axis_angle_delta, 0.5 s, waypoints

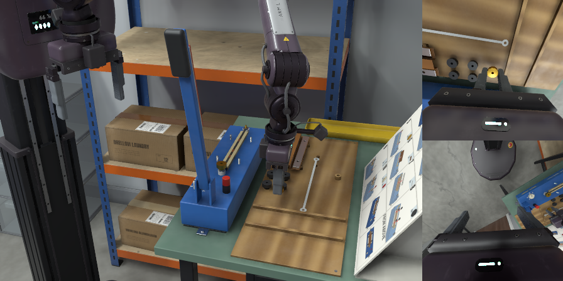R 268 -32 325, 0 0 -100, 0 100 0, 110. L 427 327 45, 0 0 -100, 52 -85 0, 23. Base. Camera 1037 -448 676, -65 60 -46, 69 72 -3

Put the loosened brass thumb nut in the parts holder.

right position: 0.0 0.0 0.0; rotation: 0.97 -0.21 -0.09 0.1
left position: -0.1 0.0 -2.4; rotation: -0.06 -0.07 -1.00 3.6; gripper: 3.4
